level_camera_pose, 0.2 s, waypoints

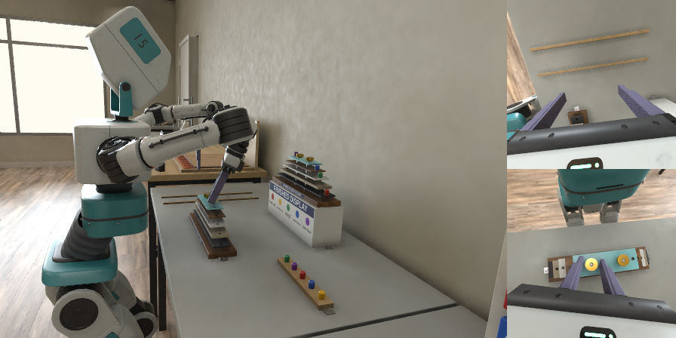R -126 331 1120, -41 91 -3, -7 0 100, 40. L -164 299 1509, 0 100 0, 94 0 33, 128. Base. Camera 477, 1 20 98, 100 -4 0
R469583530459591497493500600040 L459575627500600500594500533128 B500500500

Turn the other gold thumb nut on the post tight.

R469583530463593497493500600040
